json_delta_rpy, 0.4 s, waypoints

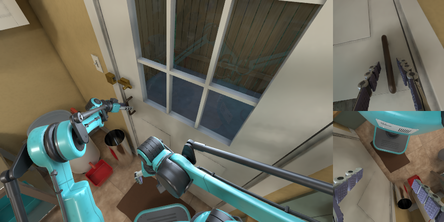R 258 -3 1026, 0 0 -100, 0 100 0, 116. L 766 131 991, 54 -54 -64, 71 71 0, 43. Camera 53 -13 1670, 67 -12 -73, -17 -98 0

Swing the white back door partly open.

{"right": {"position": {"x": -1.0, "y": 0.2, "z": 0.0}}, "left": {"position": {"x": 9.2, "y": -9.2, "z": -13.2}, "rotation": {"roll": 0.5, "pitch": 0.0, "yaw": 0.0}, "grip": 0.00}}
